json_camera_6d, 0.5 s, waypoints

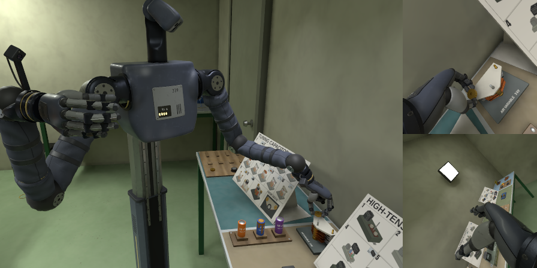R -176 -59 526, 94 -7 32, 33 31 -89, 96, tips 15 -12 123, 21 106 124, 4 106 125, -13 107 122, -28 104 102. L 457 308 1056, 0 94 33, -98 -7 20, 21, tips 15 -29 124, 24 -65 125, 6 -65 124, -10 -41 57, -22 -41 51. Base. Camera 711, 0 -95 -32
{"right": {"position": [-0.176, -0.059, 0.526], "rotation": [0.036, -0.948, -0.316, 0.330, 0.310, -0.892], "gripper": 0.096, "thumb": [0.015, -0.012, 0.123], "index": [0.021, 0.106, 0.124], "middle": [0.004, 0.106, 0.125], "ring": [-0.013, 0.107, 0.122], "little": [-0.028, 0.104, 0.102]}, "left": {"position": [0.457, 0.308, 1.056], "rotation": [-0.210, 0.324, -0.923, -0.978, -0.069, 0.198], "gripper": 0.021, "thumb": [0.015, -0.029, 0.124], "index": [0.024, -0.065, 0.125], "middle": [0.006, -0.065, 0.124], "ring": [-0.010, -0.041, 0.057], "little": [-0.022, -0.041, 0.051]}, "base": [0.000, 0.000, 0.000]}

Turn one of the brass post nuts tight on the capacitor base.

{"right": {"position": [-0.175, -0.059, 0.526], "rotation": [0.038, -0.948, -0.316, 0.329, 0.311, -0.892], "gripper": 0.096, "thumb": [0.015, -0.012, 0.123], "index": [0.021, 0.106, 0.124], "middle": [0.004, 0.106, 0.125], "ring": [-0.013, 0.107, 0.122], "little": [-0.028, 0.104, 0.102]}, "left": {"position": [0.458, 0.308, 1.056], "rotation": [0.174, 0.320, -0.931, -0.985, 0.052, -0.166], "gripper": 0.028, "thumb": [0.014, -0.025, 0.124], "index": [0.024, -0.068, 0.125], "middle": [0.006, -0.067, 0.124], "ring": [-0.010, -0.041, 0.058], "little": [-0.021, -0.041, 0.051]}, "base": [0.000, 0.000, -0.001]}
